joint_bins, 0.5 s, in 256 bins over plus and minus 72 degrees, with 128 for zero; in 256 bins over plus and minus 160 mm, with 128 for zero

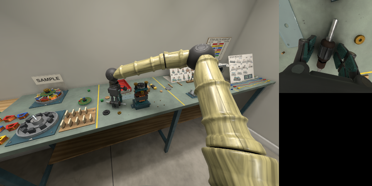R joints 120 25 62 101 115 73 2, 724 -9 22, 0 0 -100, -89 45 0, 62. Torso joints 430. Base. Head -15 33. Camera 136 -24 479, 81 -22 -54, -27 -96 0

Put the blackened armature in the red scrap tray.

128 128 128 128 128 128 128 50 128 128 128 128 128 128
